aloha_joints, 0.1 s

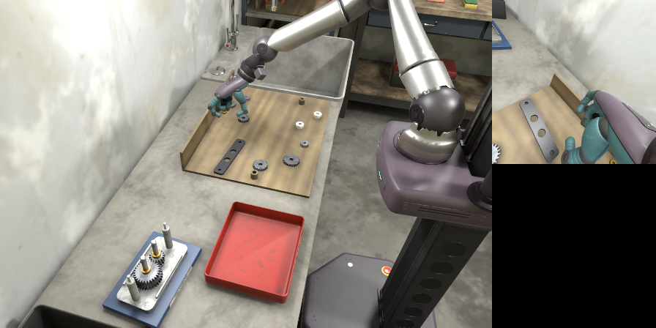R joints 63 61 55 90 -25 27 -30, 594 -149 980, -5 17 -98, 96 30 0, 30, tips 16 16 107, 16 78 108, 6 43 74, -10 40 66, -22 39 59. Torso joints 772. Base. Camera 357 810 1697, 13 -72 -68, -98 -20 1
[1.099, 1.061, 0.956, 1.568, -0.428, 0.475, -0.518, 0.31, 0.016, 0.016, 0.107, 0.016, 0.078, 0.108, 0.006, 0.043, 0.074, -0.010, 0.040, 0.066, -0.022, 0.039, 0.059, 0.772, 0.000, 0.000, 0.000]

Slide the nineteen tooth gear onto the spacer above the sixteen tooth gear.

[1.181, 1.160, 0.967, 1.467, -0.435, 0.550, -0.638, 0.31, 0.016, 0.016, 0.107, 0.016, 0.079, 0.108, 0.006, 0.043, 0.074, -0.010, 0.040, 0.066, -0.021, 0.039, 0.060, 0.772, 0.000, 0.000, 0.000]
